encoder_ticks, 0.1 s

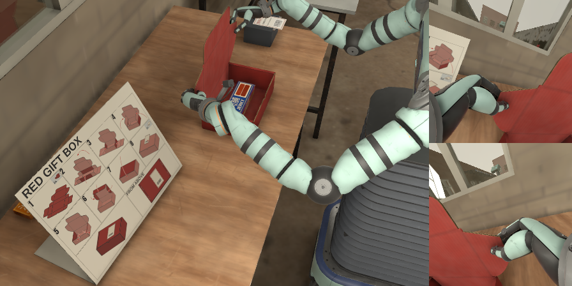R joints 43 19 9 84 74 -70 58, 665 -176 186, 21 88 -43, 97 -23 0, 0, tips 13 31 104, 22 40 105, 3 42 105. L joints 46 38 -15 81 85 -48 60, 671 167 185, 18 -89 -43, -98 -20 0, 0, tips 13 -36 104, 18 -45 105, 4 -48 105. Torso joints 219. Base. Camera 304 1119 1033, 22 -66 -72, -95 -32 0
2540,2267,2153,3002,2887,1249,2705,0,13,31,104,22,40,105,3,42,105,2574,2480,1874,2964,3013,1497,2726,0,13,-36,104,18,-45,105,4,-48,105,219,0,0,2048

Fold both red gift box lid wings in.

2524,2260,2150,3035,2851,1254,2740,0,15,47,98,16,29,100,4,38,102,2558,2485,1872,2998,2959,1508,2783,0,15,-50,98,17,-36,101,4,-43,103,219,0,0,2048
